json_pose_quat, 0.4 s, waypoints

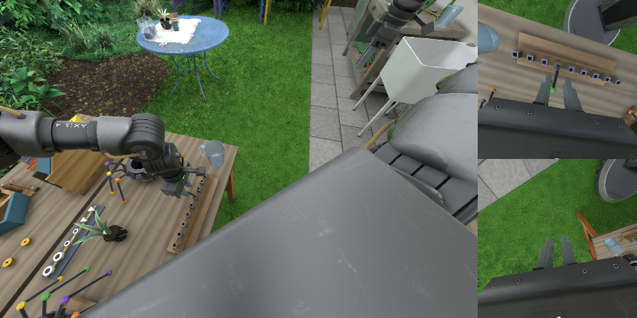R 395 -704 426, 12 7 -99, -54 84 0, 16. L 398 15 164, -2 -3 -100, -73 68 0, 24. Base. Camera 110 -36 717, 46 -28 -84, -51 -86 0
{"right": {"position": [0.395, -0.704, 0.426], "rotation": [0.067, -0.278, 0.958, 0.019], "gripper": 0.016}, "left": {"position": [0.398, 0.015, 0.164], "rotation": [0.017, 0.400, -0.916, 0.008], "gripper": 0.024}, "base": [0.000, 0.000, 0.000]}

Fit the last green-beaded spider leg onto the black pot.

{"left": {"position": [0.392, 0.009, 0.160], "rotation": [0.017, 0.380, -0.925, 0.007]}}
